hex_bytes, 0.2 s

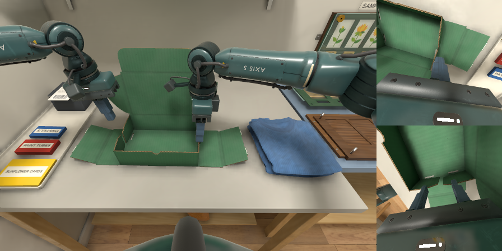R 33 353 373, -2 100 -5, 3 5 100, 58. L -224 309 386, 15 99 5, -99 15 1, 0. Base. Head 0 42. Camera 434, 0 67 74, 100 0 0

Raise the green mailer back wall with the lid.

8008008008008008007477FFA287308CB7C47DEFED800800800800800
